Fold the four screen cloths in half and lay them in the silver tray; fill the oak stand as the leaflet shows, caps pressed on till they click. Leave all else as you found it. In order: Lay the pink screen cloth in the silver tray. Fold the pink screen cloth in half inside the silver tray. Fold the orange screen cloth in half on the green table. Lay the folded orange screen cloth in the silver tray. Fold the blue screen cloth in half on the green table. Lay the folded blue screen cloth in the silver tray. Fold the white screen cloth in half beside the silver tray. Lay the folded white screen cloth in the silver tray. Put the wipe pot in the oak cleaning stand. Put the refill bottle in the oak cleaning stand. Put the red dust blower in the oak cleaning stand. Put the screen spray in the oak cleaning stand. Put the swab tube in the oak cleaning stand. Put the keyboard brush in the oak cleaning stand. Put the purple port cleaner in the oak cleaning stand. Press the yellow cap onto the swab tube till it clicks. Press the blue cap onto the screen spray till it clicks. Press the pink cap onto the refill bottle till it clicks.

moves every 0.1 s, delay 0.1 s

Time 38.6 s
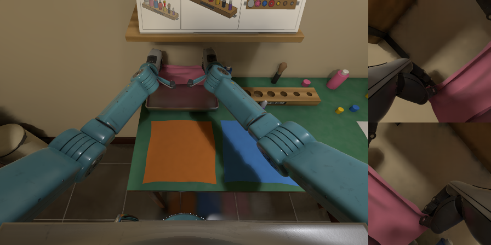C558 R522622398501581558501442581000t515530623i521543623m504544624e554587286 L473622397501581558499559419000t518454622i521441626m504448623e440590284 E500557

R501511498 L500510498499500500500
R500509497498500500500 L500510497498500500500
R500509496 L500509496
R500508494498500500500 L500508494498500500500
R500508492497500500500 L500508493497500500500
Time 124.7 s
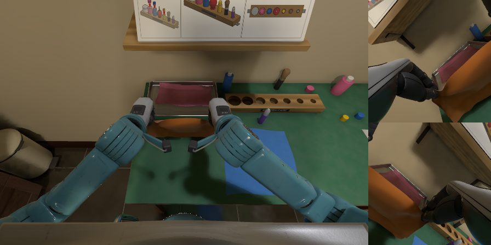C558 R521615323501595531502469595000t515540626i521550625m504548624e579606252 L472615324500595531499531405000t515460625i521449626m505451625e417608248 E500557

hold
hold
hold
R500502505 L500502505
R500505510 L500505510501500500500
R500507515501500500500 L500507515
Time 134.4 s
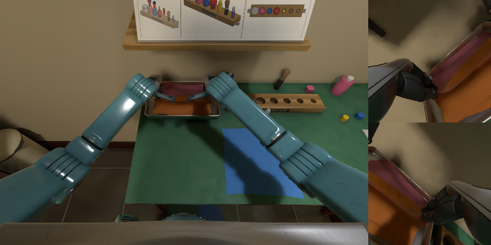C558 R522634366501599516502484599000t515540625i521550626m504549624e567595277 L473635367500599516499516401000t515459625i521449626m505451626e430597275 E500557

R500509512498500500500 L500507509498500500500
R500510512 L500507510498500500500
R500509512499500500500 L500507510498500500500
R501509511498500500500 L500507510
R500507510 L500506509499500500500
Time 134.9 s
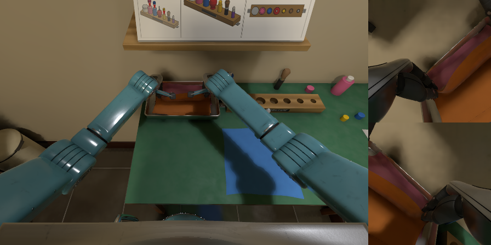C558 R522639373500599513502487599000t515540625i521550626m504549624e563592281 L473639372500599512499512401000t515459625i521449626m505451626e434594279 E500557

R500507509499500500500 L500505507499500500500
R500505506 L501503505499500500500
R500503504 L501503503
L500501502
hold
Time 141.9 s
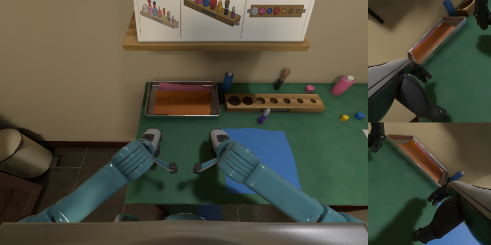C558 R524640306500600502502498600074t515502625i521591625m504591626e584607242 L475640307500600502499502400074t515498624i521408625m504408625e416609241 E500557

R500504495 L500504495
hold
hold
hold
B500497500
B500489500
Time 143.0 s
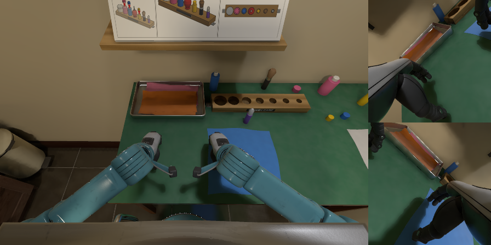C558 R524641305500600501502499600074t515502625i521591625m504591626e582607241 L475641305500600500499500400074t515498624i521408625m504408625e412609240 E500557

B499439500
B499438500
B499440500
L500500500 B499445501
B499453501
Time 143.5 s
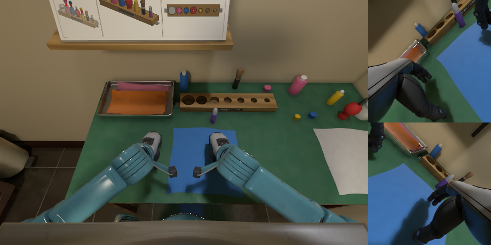C558 R524641304500600501502499600074t515502625i521591625m504591626e581607240 L475641305500600500499500400074t515498624i521408625m504408625e412609240 E500557

B499462500
B499472500
B500483500
hold
hold
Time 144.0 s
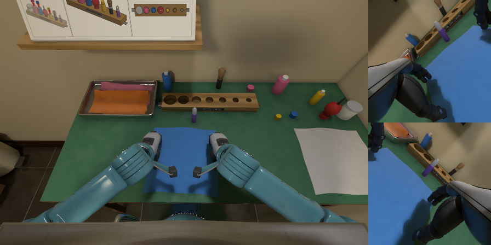C558 R524641305499600501502499600074t515502625i521591625m504591626e584607240 L475641305500600500499500400074t515498624i521408625m504408625e414609240 E500557

hold
hold
hold
hold
hold
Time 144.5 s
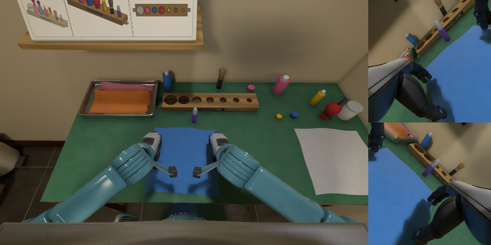C558 R524641304500600501502499600074t515502625i521591625m504591626e584607240 L475641305500600500499500400074t515498624i521408625m504408625e415609240 E500557

R500502500t500499500 L500502500m500501500
R500505499500501500500t501503500i500497500m500498500 L500505501500501500500t500499500m501500500
R499507499t500500499i500499500m500499500 L499507502i500501500m500501500
R498509499500501500500t500502500i500498500m500499500 L499509502500501500500i500502500m500502500
R499510499500501500500t500507500i500494500m500497499 L499510502500502500500t501495500i500503500
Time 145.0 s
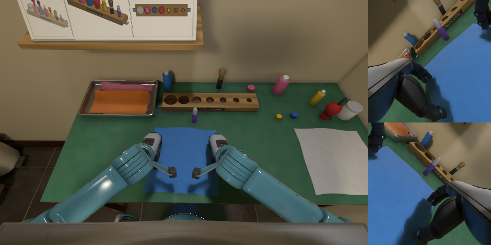C558 R524643304500600501503499600072t515503624i521590625m504590626e584608240 L475643306500600500498500400073t515497624i521409625m504409625e415608239 E500557

R499510499500502500500t500501500i499500500m501500500 L499510501500502500500t500498500i500502500m500502500
R499509499i500501500m501500500 L499509501
R499508499500501500500t500498500m500500501 L499508501500501500500m500501500
R499506499m500499500 L499506502
R500504500500501500500 L500504501500501500500
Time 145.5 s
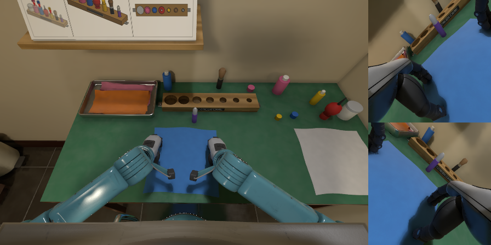C558 R523648304500600501505499600069t515505624i521588626m504589626e583608238 L474648306500600500495500400068t515495624i521411625m504411625e414608239 E500557

R500504500 L500503500500501500500
Rm500499500
hold
R500503499t501502500i500498500m500497500 Lt500496500i500503500m501503500
Rt501504500i500496500m500495500 Lt500494500i500505500m500505500
Rt501505500i500496500 Li500505500
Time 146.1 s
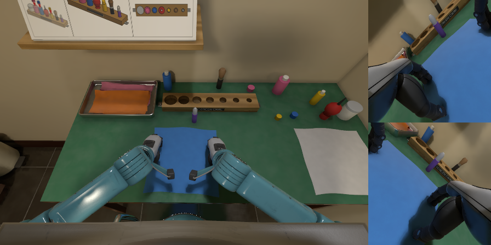C558 R523648304500600501506499600068t514505624i521587626m504589625e583608238 L474648307500600501494501400067t515495624i521413625m504413625e414608239 E500557

Ri500495500 L500503500t500494500i500505500
Rt501505500i500495500m500495500 Lt500494500i500505500m500505500
Rt501505500i500495500 Li500505500
Rt501505500i500495500m500495500 Lt500494500i500505500
Rt501506500i500495500m500495500 Lt500494500i500505500m501505500
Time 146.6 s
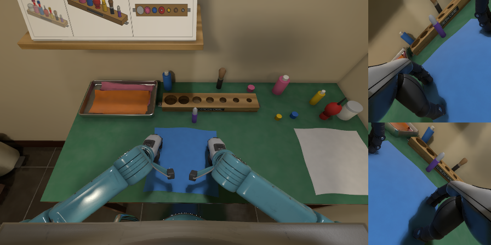C558 R523648304500600501506499600062t514506624i521580626m504586625e582608238 L474648307500600501494501400060t515492624i521420625m504415625e414608239 E500557

Ri500495500 Lt500494500i500505500
Rt501506500i500495500m500495500 Li500505500m500505500
Rt501506500i500495500m500495500 Lt500494500i500505500m500505500
Ri500494500 Li500506500m500505500
Rt501506500i500494500m500495500 Lt500494500i500502499m500505500
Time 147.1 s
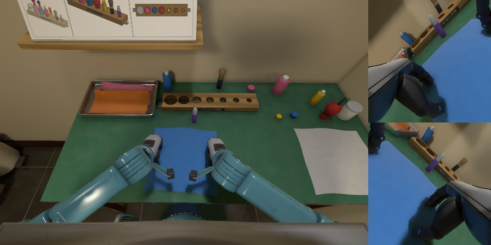C558 R523648304500600501506499600055t515509624i521574626m504584625e583608238 L474648307500600501494501400053t515489624i521422626m504421625e414608239 E500557

Rt500506500i500493499m500495500 Li500501499m500505500
Rt500506500i500498499m500495500 Lm500505500
Rm500495500 Lt501495500
Rt500506500m500495500 Lt501494500m500499500
Rm500495500 Lm500499500
Ri500501500m500499500 Lt500498500m500501500
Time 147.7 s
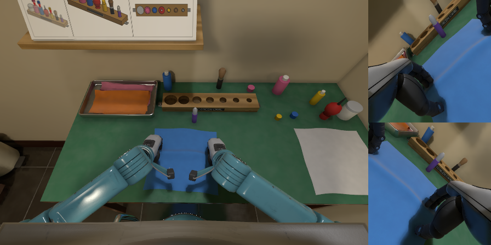C558 R523648304500600501506499600047t515512624i521571625m504577625e582608238 L474648307500600501494501400048t515487624i521423625m504424625e414608239 E500557

Rt500506500 Lt501485498i499508499m500506499
Rt500502500 Lt502472494i499517497m500511498
Rt501515498i500492499m500495499 Lt504462489i499522495m500514496
Rt502529494i499483496m500490498 Lt503469490i500519495m500513497
Rt504539489i499478493m500486496 Lt502483494i500513496m500512498
Rt503531490i499481494m500487497 Lt501489496i500511497m500510499
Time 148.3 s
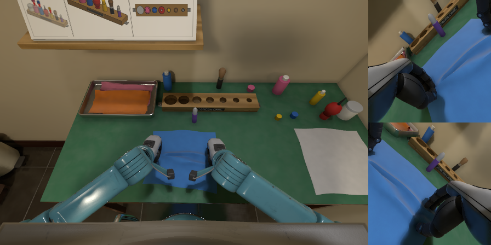C558 R523648304500600500506500600030t515523623i521564624m504573624e582608238 L474649307500600500494500400001t517455617i521442621m504436622e414608239 E500557

Rt502517493i500487496m501490498 Lt501487495i499513496m501510498
Rt502515494i499486495m501492499 Lt501485493i499514495m501510497
Rt502517492i499484494m500493499 Lt501483492i499515494m501511496
Rt502519492i499483494m500494499 Lt502482492i499516494m500512496
Rt503520491i500482493m500494499 Lt502481491
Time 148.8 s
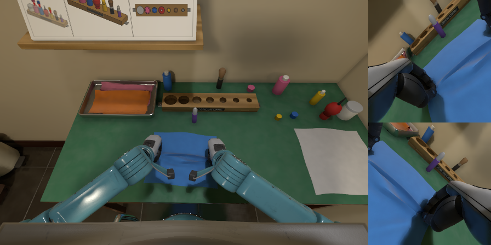C558 R523648304500600501506499600000t516542620i520555622m505557622e582608238 L475648307500600501494501400000t517455619i520445623m505442624e414608239 E500557

Rt503522490i500481492m500494499 Lt502482491i500516493m500511496
Rt503523489i500479491m500494498 Lt503483491i502518492
Rt502524489m500494498 Lt503482491m500506498
Rt502525488i498478490m500494498 Li502520491
Rm500494498 Lt503481491m501506498
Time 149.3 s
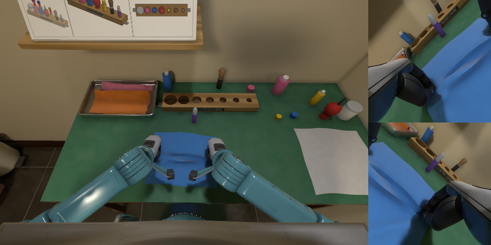C558 R523648304500600501506499600000t517541621i521554624m504553622e583608238 L474648307500600501494501400000t516452619i519445624m504451622e413608239 E500557

Rt503526487i498477490
Rt502527487m501494498 Lt503481490i499521490m501506497
Ri497477489 Lt499511505i500497501m499496503
R501503499t503529485i497476488m501494497 L502501500t499507505i500501501m499500503
R501501499m500493497 L501498500t499505504i501502501m499501502
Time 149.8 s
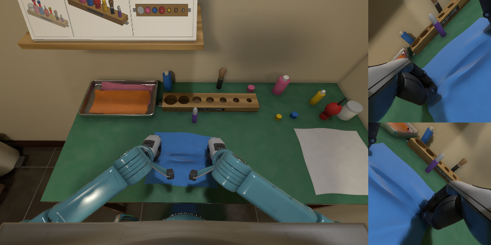C558 R523647304499600502506499600000t517541622i522552625m505550622e583608238 L474648307500600501494501400000t516453620i521446624m505452623e413608239 E500557

R501498499t503530485i497475488 L501495500t499500502i501503501m500503501
R501494499500500499500 L501492500501500500500t500497501i500505500
R501491499 L501489500t500496500i500507499
R501489501t504531484i497475487m501493497 L500490500t500494498i499506498m500502498
R501493501501500500500i497474487 L500493500t501482492i498515494m501507496
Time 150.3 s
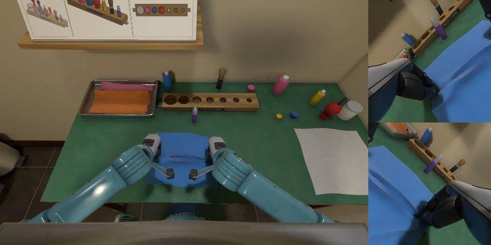C558 R523645304500600501506499600000t516541623i521552626m504549623e582608238 L474645307500600501494501400000t516457625i522447626m504453626e413608239 E500557

Rm500492496 L500497500t503469484i497522489m501511493
Lt504465480i497526486m501512492
Rt504532483i496473486m500492496 Lt500501500i499503499m499496500
Lt500503501i500501500m499495501
Rt504532483 Lt500500499i500503499m500496501
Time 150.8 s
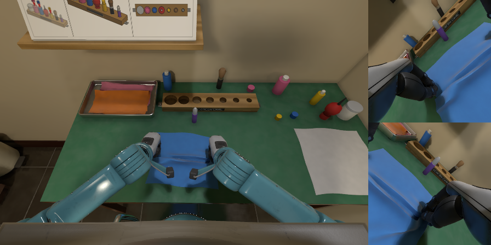C558 R523643304500600502506498600000t516541623i522551626m503548623e582608238 L474643307500600501494501400000t515454624i522448626m504454624e414608240 E500557

Rm502492496 Lt500497498i500506498m500499500
Lt500499499i500504499m500499500
Rt505532483
Rm502491495
Li499503499
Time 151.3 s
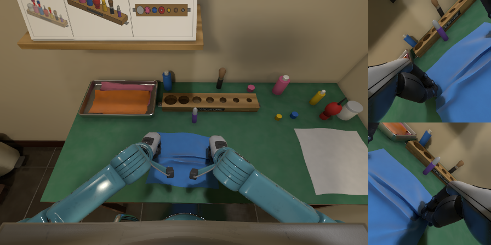C558 R523643304500600502506498600000t515542623i522549625m504549624e582608238 L474643307500600501494501400000t515456624i523447626m504451625e414608240 E500557

hold
hold
hold
Lt500498499i500501499
hold
Lt500498499
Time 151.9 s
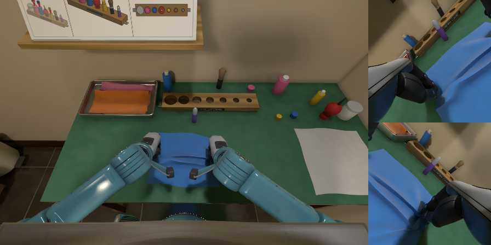C558 R523643304500600502506498600000t515542623i522548625m508551625e582608238 L474643307500600501494501400000t515458624i522449626m504450625e414608240 E500557

Lt500498499
Lm500501500
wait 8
Li501498501
hold
hold
Lt500497499
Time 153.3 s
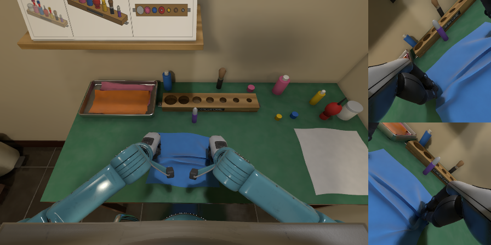C558 R523643304500600502506498600000t515542623i522548625m508551625e582608238 L474643307500600501494501400000t514459624i523449626m504451625e414608240 E500557

hold
Li499501499
hold
hold
Lt500497499
Lt500497499
hold
hold
hold
Lt500497499i501499500
hold
hold
Li500498500
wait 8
Lt499498498
hold
Li501497501
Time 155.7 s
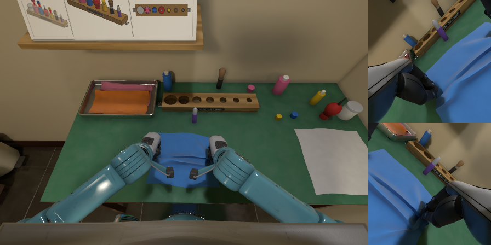C558 R523643304500600502506498600000t515542623i522548625m508551625e582608238 L474643307500600501494501400000t513459623i522451625m504451625e414608240 E500557

L500497499499500500500t500499500i501494502m500499500
L500494498497500500500t500502500i501494501m500497500
L500493498496500500500t499508501i501490501m500492501
L500494497495500500500t499509501i500489501m500492501
L500496494494500500500t500506501i500490501m500494500
